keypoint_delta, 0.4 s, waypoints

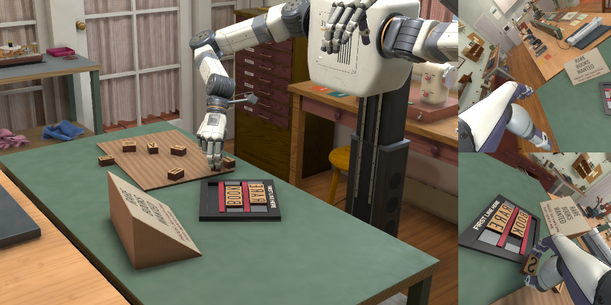R -29 673 1612, 0 100 0, -22 0 -98, 40, tips 15 19 124, 24 74 126, 6 74 126, -10 41 59, -22 41 53. L 245 244 1220, 0 100 0, 80 0 60, 96, tips 15 12 123, 21 -106 124, 4 -106 125, -13 -107 122, -28 -104 102. Base. Camera 744, 0 37 93, 100 -1 0

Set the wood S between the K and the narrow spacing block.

R519502474517500472481499524t500506500i499497499m500497499r500500500l500500500 L500501500 B500500500
